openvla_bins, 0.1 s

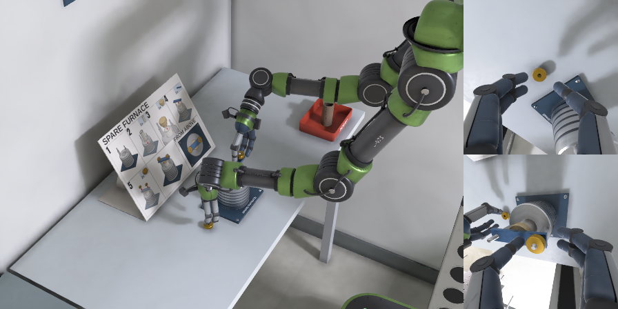R 26 0 2049, -16 90 41, 43 -31 84, 52, tips 0 -35 145, 12 34 146, -12 34 146. L -73 177 1987, 0 76 65, -29 -62 73, 40, tips 0 29 145, 12 -28 147, -12 -28 147. Base. Camera 1484, 1 -76 -65

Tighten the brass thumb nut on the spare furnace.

127 127 126 136 124 121 82 128 126 127 128 131 128 128 132 128 128 128 128 128 128 128 82 128 128 128 128 128 128 128 128 128 128 128 128
